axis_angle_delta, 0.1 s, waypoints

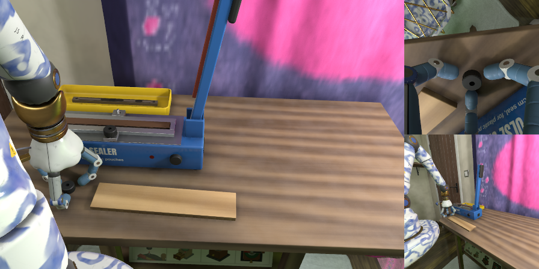R 356 157 1, 1 0 -100, 96 28 1, 37, tips 0 -27 133, 23 13 132, -23 13 133. Base. Camera -34 -162 527, 75 12 -65, 18 -98 3

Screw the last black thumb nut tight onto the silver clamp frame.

position: 0.0 0.0 0.0; rotation: 0.30 -0.51 -0.81 0.2; gripper: 2.7; thumb: 0.0 0.6 -0.1; index: -0.4 -0.2 0.0; middle: 0.3 -0.1 0.0
base: 0.0 0.0 0.0
